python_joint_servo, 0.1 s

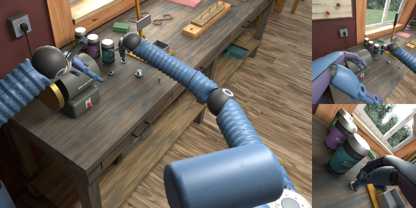R joints 90 21 -68 55 -144 64 -132, 1112 -205 41, 24 -5 -97, 95 -21 25, 14, tips 15 27 144, 24 55 142, 7 55 142, -9 31 71. L joints 112 49 -72 115 82 -71 100, 684 78 328, 6 -69 -72, -97 -21 11, 90, tips 15 12 143, 24 -93 142, 6 -93 142, -9 -31 70. Torso joints 245. Camera -116 274 964, 63 -36 -69, -44 -90 6
right.servo_j([1.575, 0.367, -1.189, 0.963, -2.507, 1.118, -2.295])
right.gripper.move(0.014)
right.move_thumb(0.015, 0.027, 0.144)
right.move_index(0.024, 0.055, 0.142)
right.move_middle(0.007, 0.055, 0.142)
right.move_ring(-0.009, 0.031, 0.071)
left.servo_j([1.959, 0.861, -1.256, 2.009, 1.431, -1.236, 1.746])
left.gripper.move(0.090)
left.move_thumb(0.015, 0.012, 0.143)
left.move_index(0.024, -0.093, 0.142)
left.move_middle(0.006, -0.093, 0.142)
left.move_ring(-0.009, -0.031, 0.070)
torso.move(0.245)

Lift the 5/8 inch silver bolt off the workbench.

right.servo_j([1.569, 0.368, -1.192, 0.961, -2.511, 1.109, -2.291])
right.gripper.move(0.001)
right.move_thumb(0.016, 0.041, 0.144)
right.move_index(0.022, 0.051, 0.140)
right.move_middle(0.006, 0.051, 0.140)
right.move_ring(-0.009, 0.031, 0.068)
left.gripper.move(0.074)
left.move_thumb(0.015, 0.005, 0.142)
left.move_index(0.024, -0.082, 0.142)
left.move_middle(0.006, -0.082, 0.142)
left.move_ring(-0.008, -0.031, 0.071)
